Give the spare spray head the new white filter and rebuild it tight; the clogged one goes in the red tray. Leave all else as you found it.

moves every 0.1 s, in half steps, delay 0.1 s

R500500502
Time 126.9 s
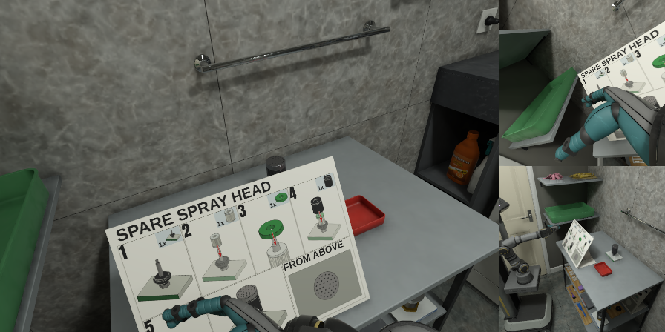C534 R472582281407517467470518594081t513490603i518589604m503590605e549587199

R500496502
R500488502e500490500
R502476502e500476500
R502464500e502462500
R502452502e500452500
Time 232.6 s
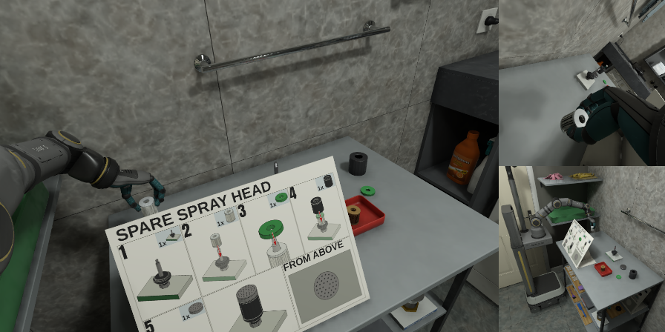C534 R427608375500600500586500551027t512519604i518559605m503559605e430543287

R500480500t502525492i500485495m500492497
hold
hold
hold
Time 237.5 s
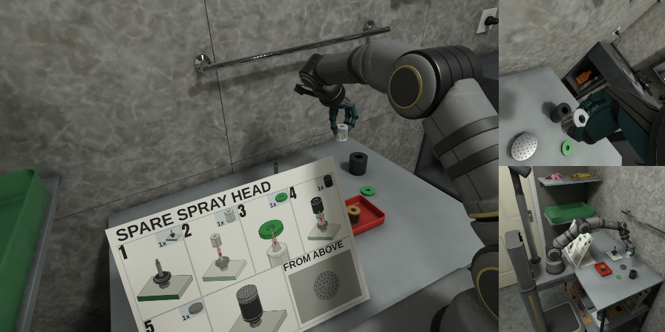C534 R553604433501600500586500551027t512520604i517559605m503559604e556542345

R500500500500468500500
R502498500500436500500t502521494
R502498500500410500500
R502498498500390500500
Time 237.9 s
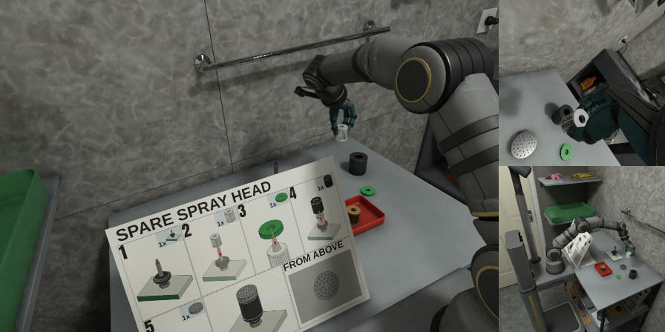C534 R553604434501600500576500564027t512520604i517559605m503559604e558539342

R502498498500384502500
R502498498500382502500
R500500500500382502500e609504497
R500500502502382502500
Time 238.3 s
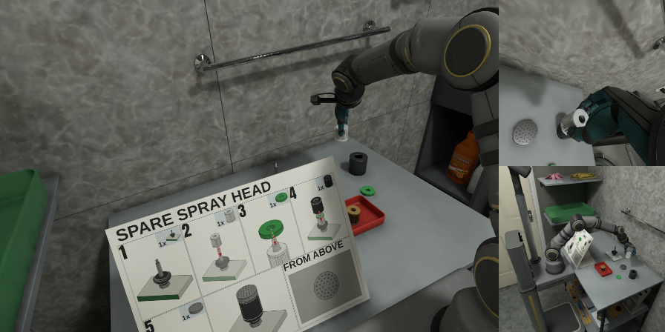C534 R553604433501600499520501598027t512520604i517559605m503559604e570531336

R502498502502384502500
R503492505501394504500
R502490502501408504500i500487496m501493498
R490490498501432504500
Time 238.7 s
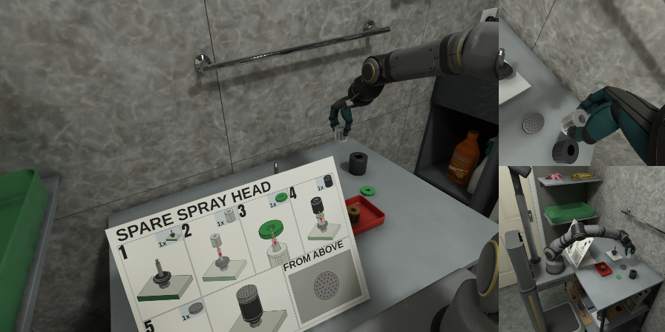C534 R553604433502600500453501588027t512520604i517559605m503559604e589538339

R475490493502454502500
R452490486500464502500
R432490481500462500500
R419494476498458502500
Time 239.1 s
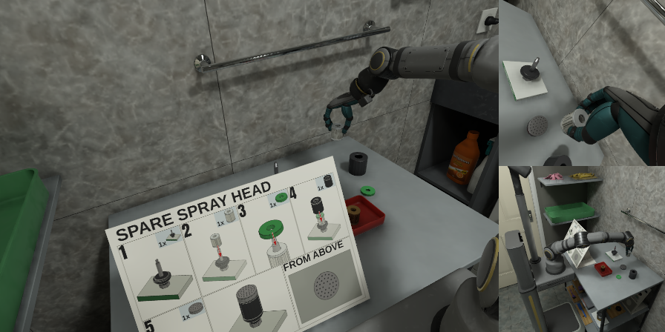C534 R549603432500600501426499567027t512520604i518558605m503559604e595546343

R413496475500456500500
R411498475500454500500
R411500476500454500500
R411502475498454502500
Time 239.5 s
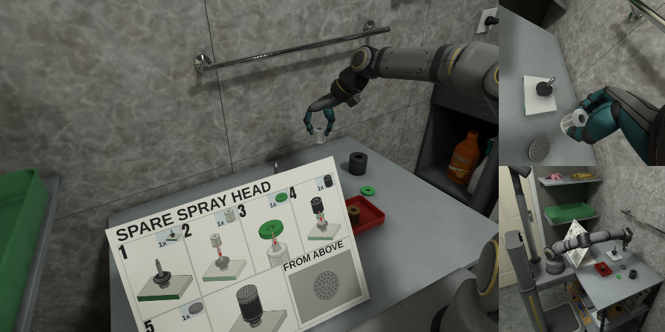C534 R535602428500600501411500545027t512520604i518558605m503559604e590549347

R411504475498454502500e451538533
R413506475500454500500e445540532
R415510475500454500500
R419514476500456500500
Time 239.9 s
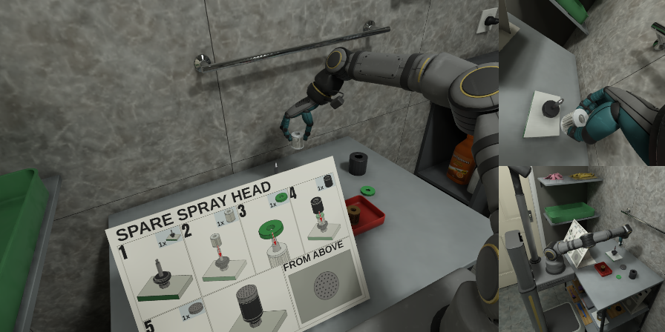C534 R519602424500600500402500519027t512520604i518558605m503559604e582555353

R427518478500460500500
R448524484500472500500
R469526490500482500500
R488520498
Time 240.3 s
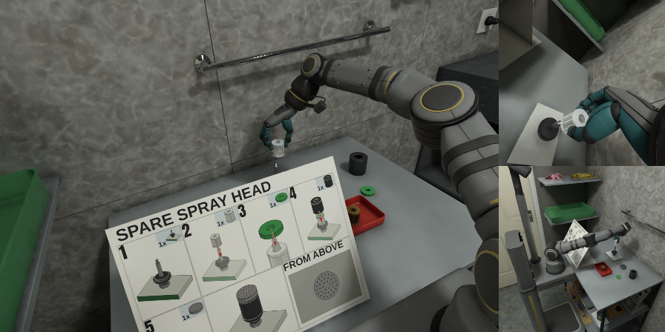C534 R506605420500600500400500495027t512520604i518558605m503559604e570562356

R496510499500496500500
R500504500
R500502500
hold
